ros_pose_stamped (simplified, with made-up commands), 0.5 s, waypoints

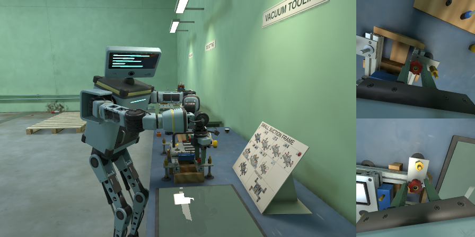R 641 -217 98, 0 -1 -100, 77 -64 0, 43. L 472 89 100, 1 0 -100, 82 57 1, 28. Base. Camera 974 -1233 529, -40 89 -20, 91 40 -1
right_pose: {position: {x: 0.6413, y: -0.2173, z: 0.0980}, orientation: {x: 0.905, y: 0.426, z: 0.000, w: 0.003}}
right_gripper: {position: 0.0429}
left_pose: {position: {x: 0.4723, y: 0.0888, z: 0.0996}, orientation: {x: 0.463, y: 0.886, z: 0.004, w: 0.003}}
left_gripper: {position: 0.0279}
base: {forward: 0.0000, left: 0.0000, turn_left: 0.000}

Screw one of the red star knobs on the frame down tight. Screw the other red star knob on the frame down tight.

right_pose: {position: {x: 0.6419, y: -0.2170, z: 0.0982}, orientation: {x: 0.897, y: 0.443, z: 0.000, w: 0.003}}
left_pose: {position: {x: 0.4716, y: 0.0893, z: 0.0990}, orientation: {x: 0.447, y: 0.894, z: 0.007, w: 0.001}}
left_gripper: {position: 0.0429}
base: {forward: -0.0002, left: 0.0000, turn_left: 0.000}
